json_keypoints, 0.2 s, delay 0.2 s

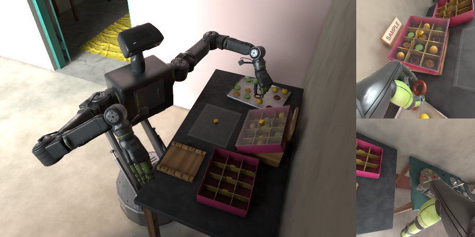R 423 -249 238, 0 0 -100, 100 0 0, 96, tips 15 -12 123, 21 106 124, 4 106 125, -13 107 122, -28 104 102. L 336 529 130, 1 -1 -100, -94 33 -1, 21, tips 15 -21 125, 15 -71 125, 6 -44 66, -10 -41 60, -21 -40 54. Base. Camera 985 -504 1053, -58 44 -69, 61 79 -2
{"right": {"points": [422.9, -249.3, 358.2, 364.7, -249.2, 238.3, 480.7, -249.3, 238.1], "thumb": [14.9, -12.0, 123.1], "index": [21.1, 105.7, 124.2], "middle": [3.9, 106.3, 125.3], "ring": [-12.5, 106.7, 121.6], "little": [-28.1, 104.4, 102.2]}, "left": {"points": [335.3, 530.8, 250.1, 316.8, 536.0, 129.9, 355.8, 522.5, 130.4], "thumb": [15.4, -20.7, 124.7], "index": [15.2, -70.6, 125.4], "middle": [6.4, -43.5, 66.4], "ring": [-9.6, -40.8, 59.6], "little": [-21.3, -40.2, 53.8]}, "base": [0.0, 0.0, 0.000]}

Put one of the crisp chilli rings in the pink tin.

{"right": {"points": [423.2, -249.6, 358.1, 364.9, -249.4, 238.2, 480.9, -249.5, 237.9]}, "left": {"points": [370.0, 439.4, 269.8, 357.5, 439.6, 149.7, 382.2, 430.5, 150.0], "thumb": [16.1, -28.0, 123.7], "index": [15.9, -64.3, 124.3], "middle": [6.3, -43.5, 66.3], "ring": [-9.8, -41.0, 59.4], "little": [-20.9, -40.2, 53.7]}, "base": [0.0, -0.1, 0.000]}
